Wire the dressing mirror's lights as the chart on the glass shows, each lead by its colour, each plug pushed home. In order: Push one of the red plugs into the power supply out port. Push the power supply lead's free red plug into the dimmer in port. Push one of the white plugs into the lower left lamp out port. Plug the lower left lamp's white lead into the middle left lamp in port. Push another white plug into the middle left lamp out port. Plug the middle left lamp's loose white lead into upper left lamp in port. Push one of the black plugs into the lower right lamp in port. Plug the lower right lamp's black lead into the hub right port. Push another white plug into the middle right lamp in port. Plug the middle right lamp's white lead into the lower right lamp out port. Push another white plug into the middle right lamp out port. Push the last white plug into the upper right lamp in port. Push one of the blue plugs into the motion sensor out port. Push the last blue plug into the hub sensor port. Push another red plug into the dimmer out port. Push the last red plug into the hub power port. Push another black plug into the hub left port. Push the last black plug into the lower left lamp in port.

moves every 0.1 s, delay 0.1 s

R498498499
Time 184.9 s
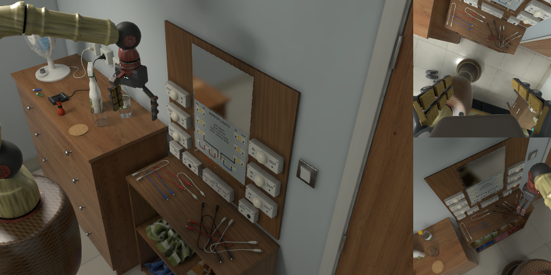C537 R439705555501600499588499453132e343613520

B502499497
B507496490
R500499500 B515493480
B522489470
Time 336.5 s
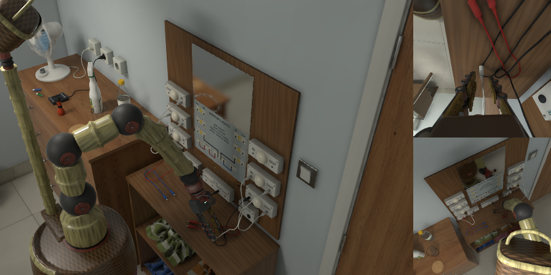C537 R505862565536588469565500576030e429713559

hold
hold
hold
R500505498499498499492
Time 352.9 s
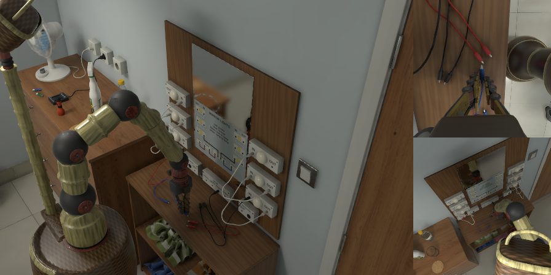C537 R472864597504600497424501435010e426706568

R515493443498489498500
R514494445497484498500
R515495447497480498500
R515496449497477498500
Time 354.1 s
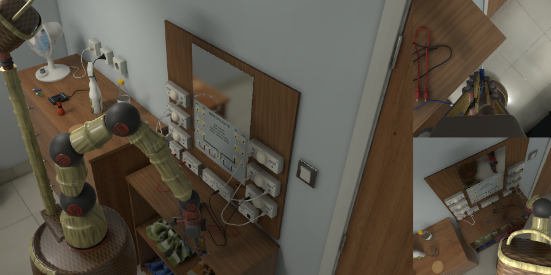C537 R491857536514599496495497400010e431697536

R508482502498489499500
R505482513498488498500
R501484521498487499500
R497485531497484499500
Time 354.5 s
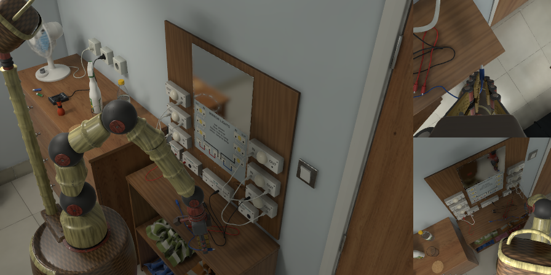C537 R495850536516599496513493401010e428694537

R495486538497481498500
R494488545497478498500
R496490549497478499500
R502493552497481499500
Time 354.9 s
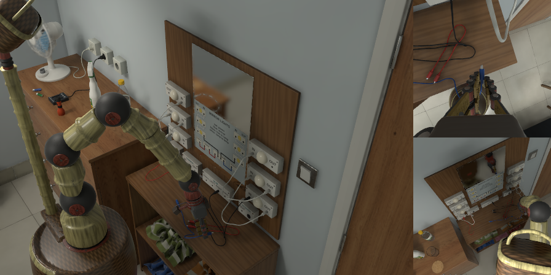C537 R494844551520598495539487409010e422691543

R509497553498484499500
R517502551499489500500
R524506546500494500500
R531510537501497500500
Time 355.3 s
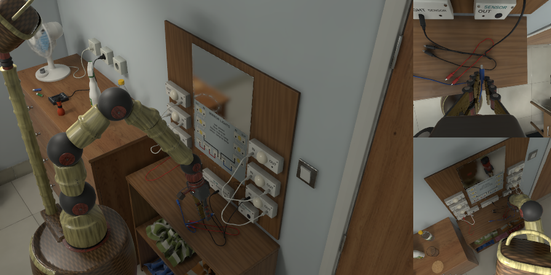C537 R498843574522597494559482421010e424694553

R534513526e534519520
R535516513e533521514
R534518502e531522509
R529518493e527522504
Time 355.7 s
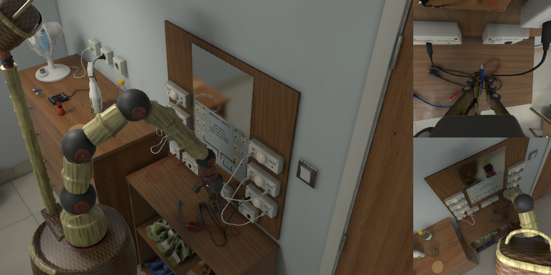C537 R513849586521598495562483423010e437701561

R525514491e523518501
R519509496e518515503
R515503502e513511505
R508500503e508507505
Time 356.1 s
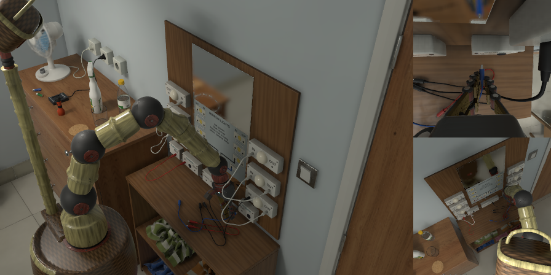C537 R524856584521598496562483423010e447708561

R502499501500500499500e504505503
R499498500e502503502
Re502503502
hold
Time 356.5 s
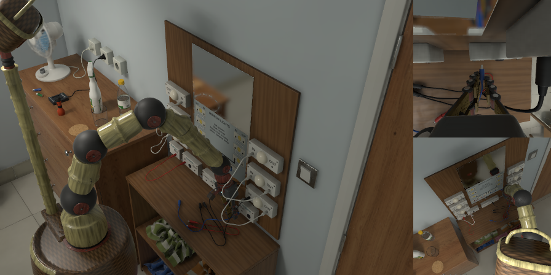C537 R526856585522597496561483423010e448709562

hold
hold
R498499500
hold
R499498500
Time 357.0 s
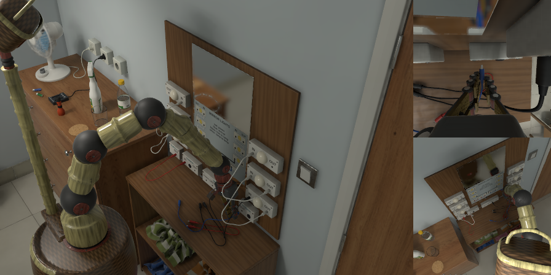C537 R526856585522597496561483423010e448709562

hold
hold
hold
R500498500
R501498502499499501500
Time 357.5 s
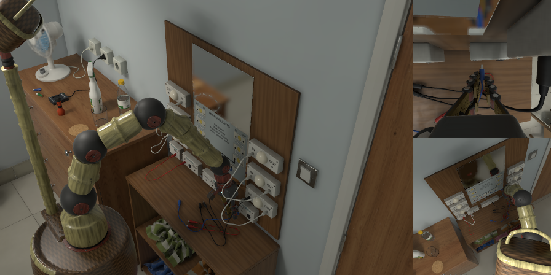C537 R526856585522597496561483423010e448709562

R502498503
R503498504
R503498503
R503498503
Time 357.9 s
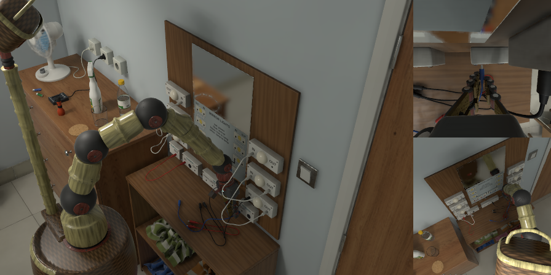C537 R527856587521598495562483424010e449710563

R503498503
R503498503
R503497503
hold
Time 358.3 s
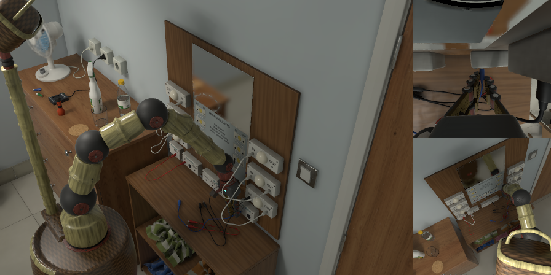C537 R528856587521598495562483424010e450711564

hold
hold
R502497502501499498500
R503497503
R504496504
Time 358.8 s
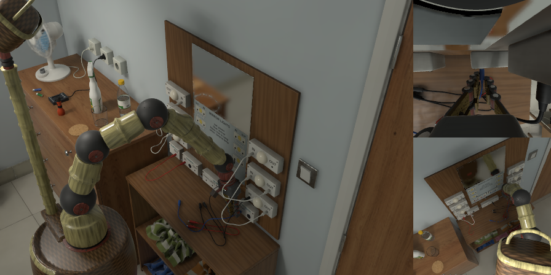C537 R529856588521598495562482424010e450711564

R505496505501500499500
R506496506
R507496506
R507496506
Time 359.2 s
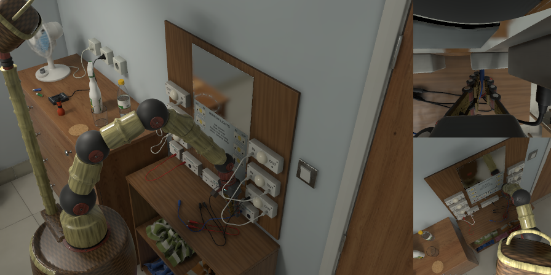C537 R529856588521598495562483424010e450712564

hold
hold
R501497501501500499500
R499498500500500500500
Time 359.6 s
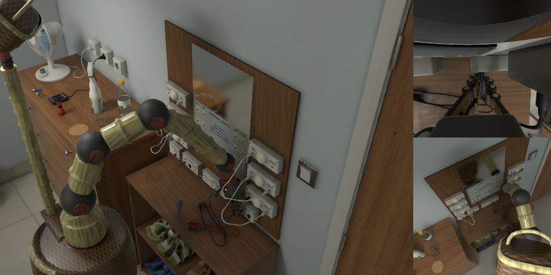C537 R530856589521598495562483424010e451712564

R498498499
R498498499500500500514
hold
hold
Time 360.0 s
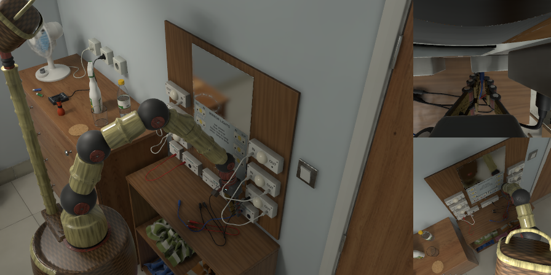C537 R530856589521598495562483424010e450712564

hold
hold
R498498499
hold
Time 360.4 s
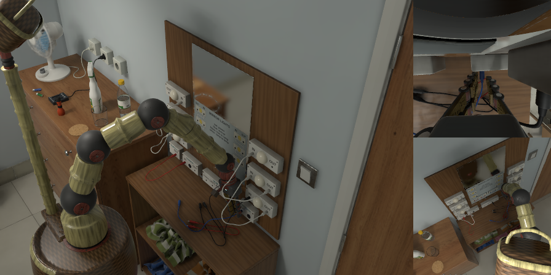C537 R529856588520598495562483424025e450711564

hold
R499497500
R493488499
R484479500
R470475505500496501500
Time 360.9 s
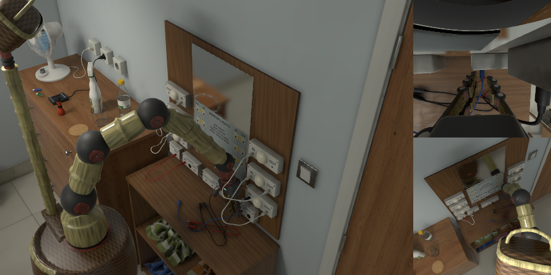C537 R528855588520598495562483424025e449710564

R458479511499492502505
R453489516499488504500
R452498520499484505500
R453504521499481506500
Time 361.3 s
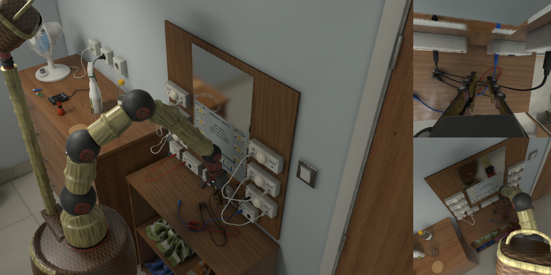C537 R513847592519598496570484431025e438701563

R454505521500479506500
R454505521501478506500
R455506521501478506500
R456508521501478506500
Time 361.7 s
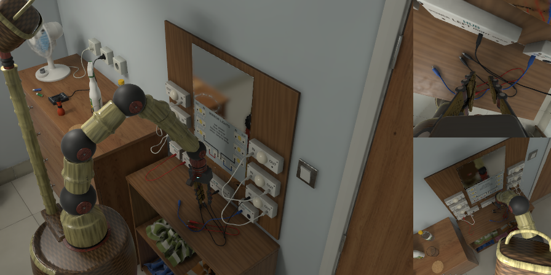C537 R493849602512599500589489455030e431698567

R457511521502478506500
R460514521502479506500
R464517519502482505500
R471520515502487503500
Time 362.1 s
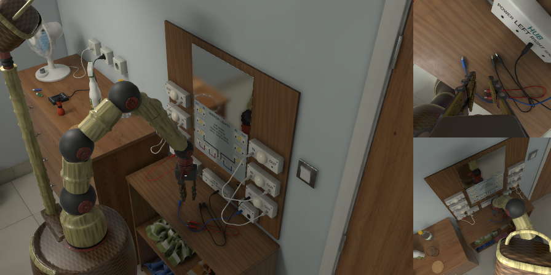C537 R475854611504600504599496485030e427699572

R477520511502492502500
R485518506
R493514502501499501500
R497508500
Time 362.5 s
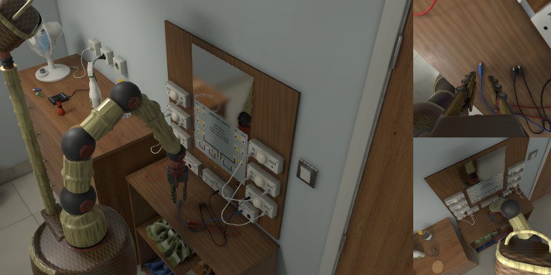C537 R465863617501600505600499498030e428704578

hold
hold
hold
hold
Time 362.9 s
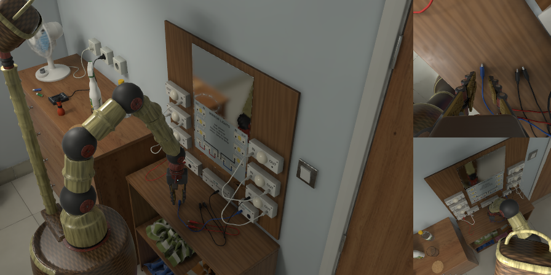C537 R465865617500600506600500499030e428704579

hold
hold
R501498498
hold
hold
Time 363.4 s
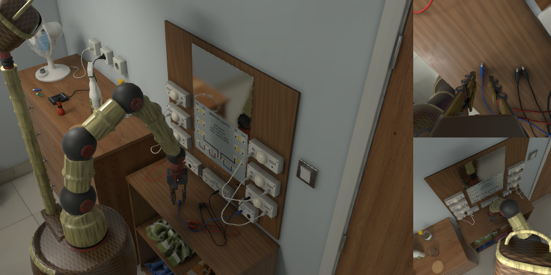C537 R465865617500600506600500499030e428704579

hold
R500505500500499500493
R499510500
R499513499
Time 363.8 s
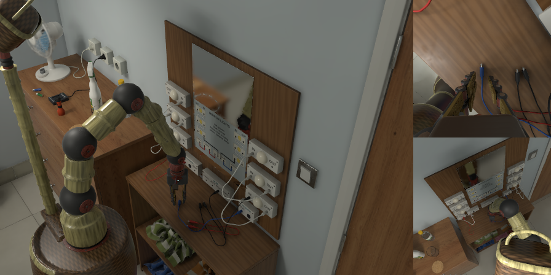C537 R465866617500600506600500499030e428705579

R499513499
R500510499
R500506499
R500502499
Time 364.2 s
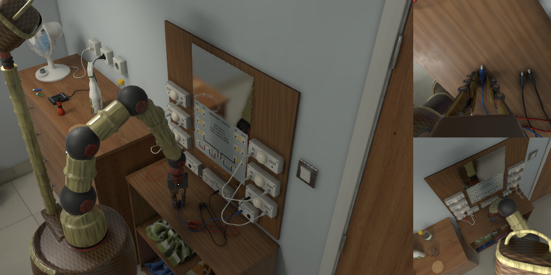C537 R465872618500600506600500499023e431709582

hold
R499500498501500500478
hold
hold
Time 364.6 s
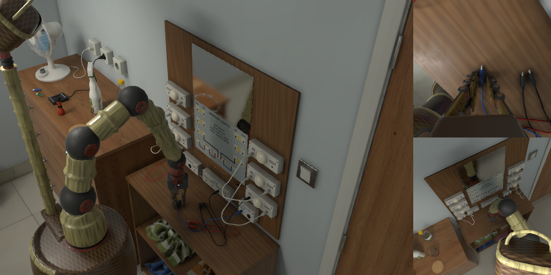C537 R465872618500600506600500500022e431710582

hold
hold
hold
hold
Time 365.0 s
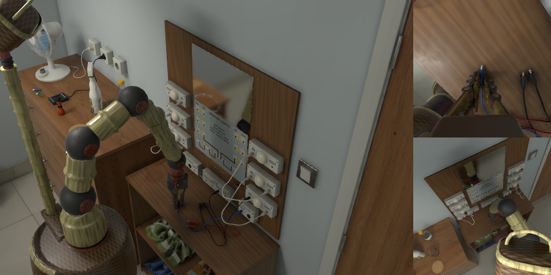C537 R465872618500600506600500499011e431710582

R500499499
hold
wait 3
R500488497
R500475493
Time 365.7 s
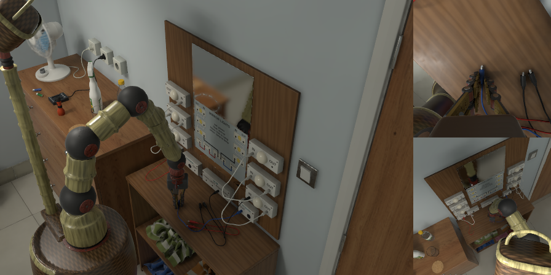C537 R465872618500600506600500500011e431710582

R503460484501502500500
R507454475501506502500
R513455470502514504500
R519462469503521506500
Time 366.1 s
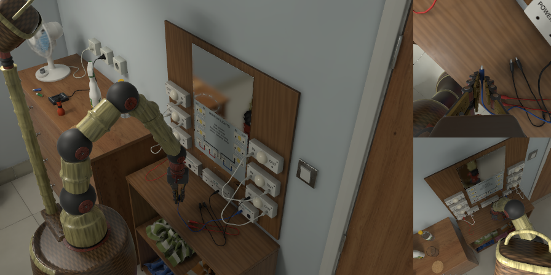C537 R467856610499600509600501493011e425699572

R524469470503524507500
R526474472502525507500
R528479477502523507500
R529485483502521506500
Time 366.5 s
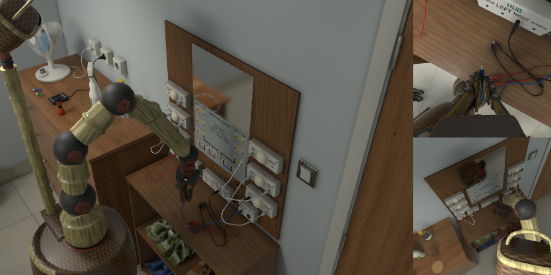C537 R477843598494599515591512459011e424693559

R531492489502519506500
R532498494501518506500
R532503501501518506500
R531510506501517505500
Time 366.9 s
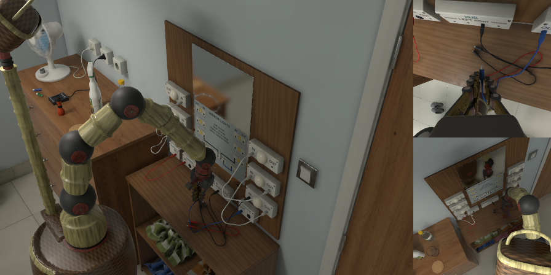C537 R490841594489597520574521436011e432694555

R529518512501513503500
R527524517501509502500
R521526521
R517524522
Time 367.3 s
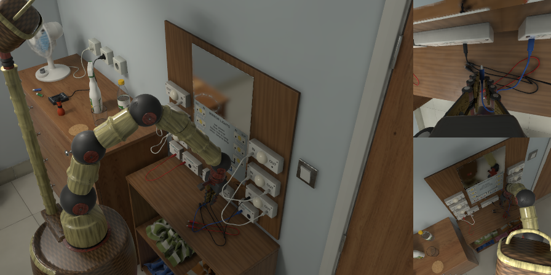C537 R503849600487597523560526425011e445704559

R513516518
R510507513501500499500
R505500507
R501498502
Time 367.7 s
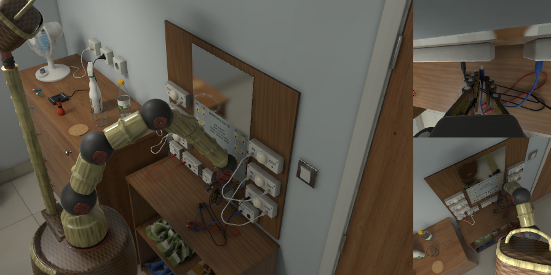C537 R509856607487596523560526425011e452712564

hold
R499499500
hold
hold
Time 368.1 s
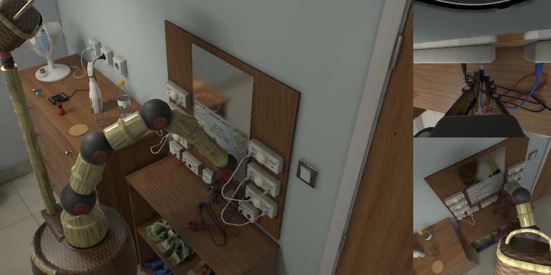C537 R509856607487596523560526425011e453712564

R499498500
R498498500
hold
hold
hold
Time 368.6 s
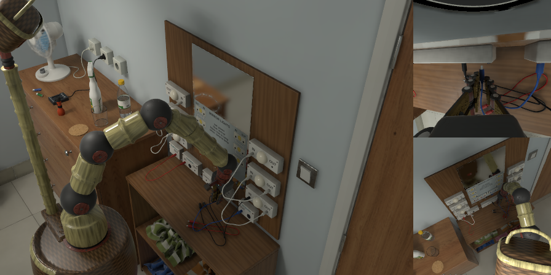C537 R509856607487596523561526425011e453712564

R500498500
R502498502
R504498503
R504498503500499499500
R503498502
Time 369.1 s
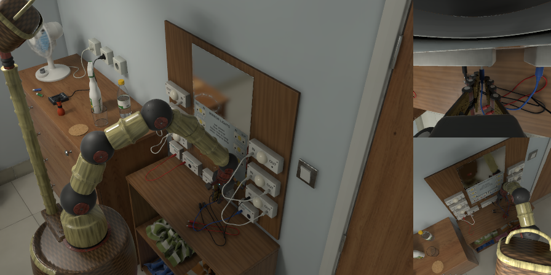C537 R510856608487596523561526425011e453712564

R503498502
R503499503
R504498503
R505498503501501499500
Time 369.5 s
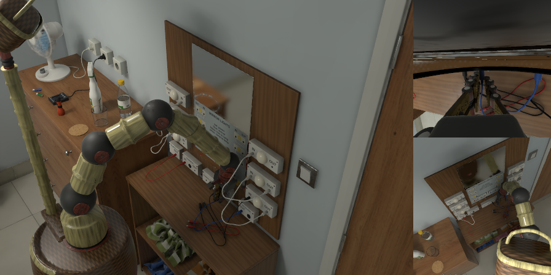C537 R512856609488597523561526425011e454713565

R506497504
R507497505
R507497505
R508497505
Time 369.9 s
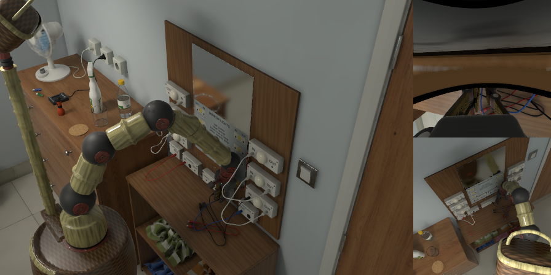C537 R513856610487596523561526425011e455714566

R506497504
hold
hold
R502497501501500499500
R500498500500500500500
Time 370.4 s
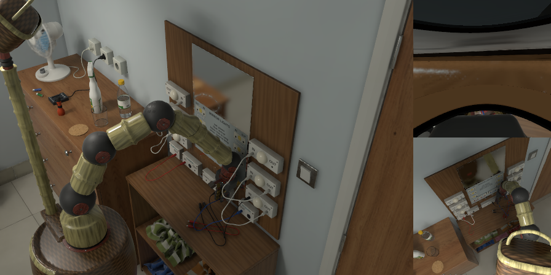C537 R513856610487596523561526425011e455715566

R499498499
R499498499500501500513
hold
hold
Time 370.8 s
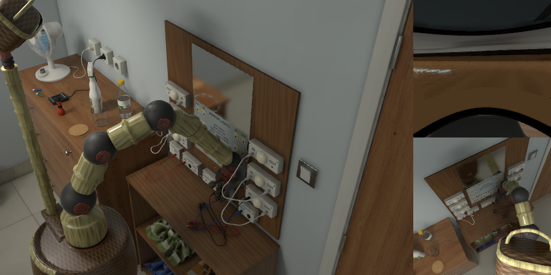C537 R513856610486596523561526425011e455714566

R499498499500500499500
hold
hold
R498497499
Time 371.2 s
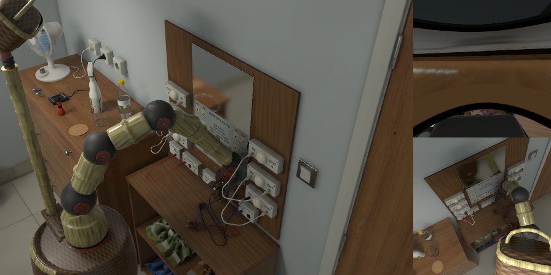C537 R513856610487596523561526425024e455714566

R495488494
R490478488500499500500
R480472482500493498500
R469474479501485496506
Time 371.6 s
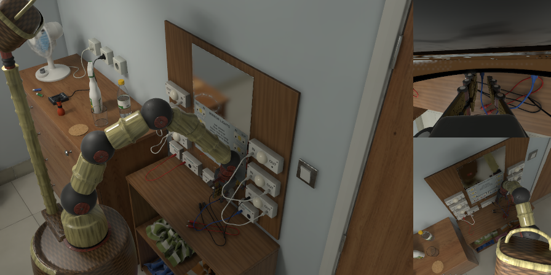C537 R511851608487596523561526425024e452710564

R464482482501476494500
R465491486500469493500
R468498489500465493500
R472500490500464493500
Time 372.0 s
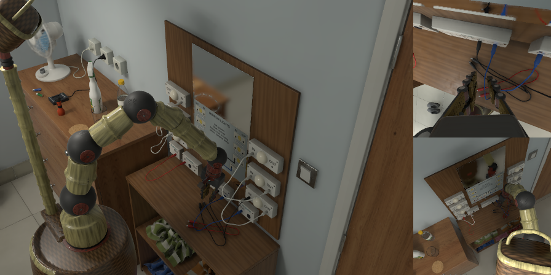C537 R496844600489597519587519455029e438699559

R473502491500463493500
R475502492500462493500
R477504493500461493500
R480504494500460494500
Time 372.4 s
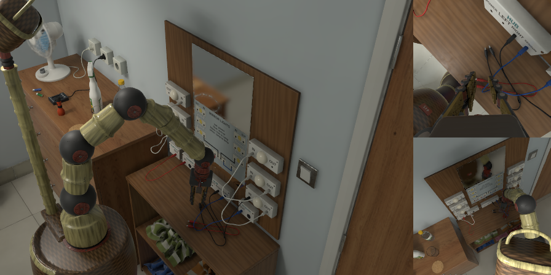C537 R486845597490598514600510502030e432697558

R483506495500459495500
R487507496499459495500e500501507
R489509496499459495500
R491510497499459496500
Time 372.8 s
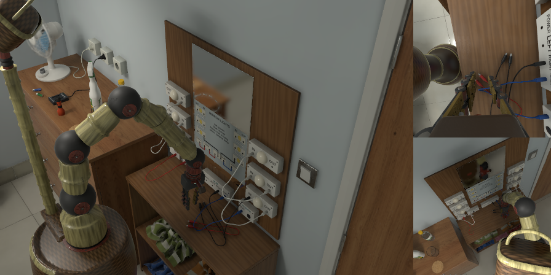C537 R479848595492599508581502559030e429696560

R493515497499462497500
R496518497500466498500
R498524497500477498500
R499527498500488499500
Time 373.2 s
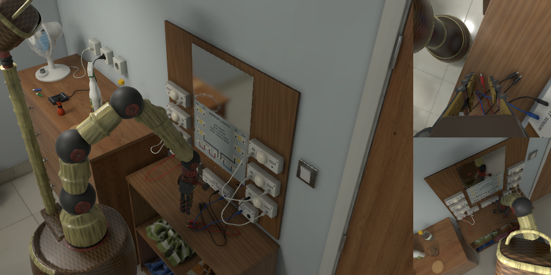C537 R476855594493600502536500593030e430699563

R499524499
R499517499500499499500
R499508499500500499500
hold
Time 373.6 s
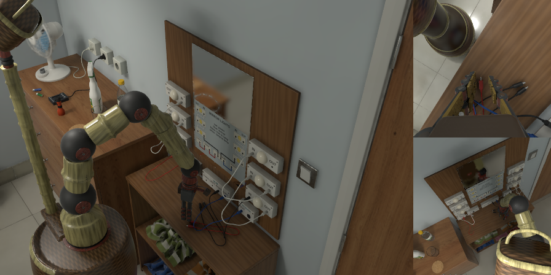C537 R476866594494600501525500597030e436706567

hold
R500498499
hold
hold
hold
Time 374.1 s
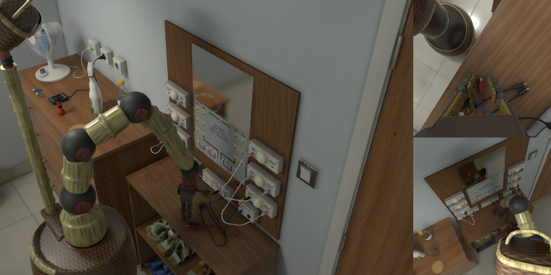C537 R476866593494600501525500597030e436706567

R500498498
hold
hold
hold
R505502499500500500490
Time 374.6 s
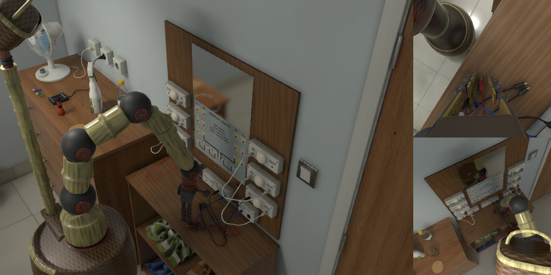C537 R476866593494600501525500597030e436706566

R511504498
R514504496
R515502495
R514502496
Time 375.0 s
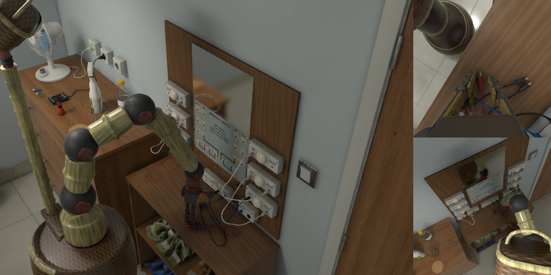C537 R481868592494600501525500597030e439708567

R511503496
R506504497
R502505498
R500507499
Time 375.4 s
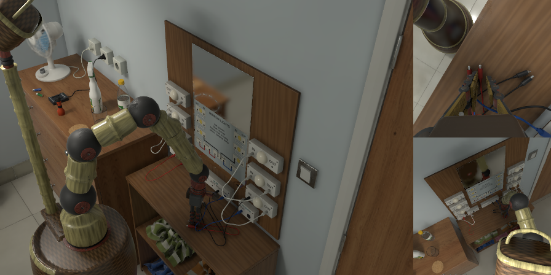C537 R485870591494600501525500597020e442711566

R499506500
R499503500
hold
R500500500501500500500
